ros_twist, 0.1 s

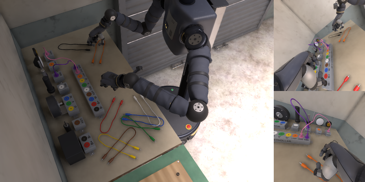R 517 -200 104, 6 30 -95, 98 -20 0, 11, tips 17 28 106, 18 65 108, 7 44 74, -10 40 66, -21 39 60. L 511 190 192, 23 -16 -96, -58 77 -26, 12, tips 17 -28 107, 17 -66 108, 6 -44 74, -10 -40 66, -21 -39 60. Base. Camera 567 949 1214, -15 -55 -82, -96 27 0

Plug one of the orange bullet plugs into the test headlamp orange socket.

right_twist: {linear: {x: -0.022, y: 0.068, z: -0.146}, angular: {x: 0.46, y: -0.11, z: -0.39}}
right_gripper: {position: 0.011}
right_thumb: {thumb_x: 0.000, thumb_y: 0.000, thumb_z: 0.000}
right_index: {index_x: 0.000, index_y: 0.000, index_z: 0.000}
right_middle: {middle_x: 0.000, middle_y: 0.000, middle_z: 0.000}
right_ring: {ring_x: 0.000, ring_y: 0.000, ring_z: 0.000}
right_little: {little_x: 0.000, little_y: 0.000, little_z: 0.000}
left_twist: {linear: {x: -0.007, y: 0.168, z: -0.001}, angular: {x: 0.12, y: -0.18, z: 0.12}}
left_gripper: {position: 0.011}
left_thumb: {thumb_x: 0.000, thumb_y: 0.000, thumb_z: 0.000}
left_index: {index_x: 0.000, index_y: 0.000, index_z: 0.000}
left_middle: {middle_x: 0.000, middle_y: 0.000, middle_z: 0.000}
left_ring: {ring_x: 0.000, ring_y: 0.000, ring_z: 0.000}
left_little: {little_x: 0.000, little_y: 0.000, little_z: 0.000}
cmd_vel: {linear: {x: 0.000, y: 0.000}, angular: {z: 0.00}}
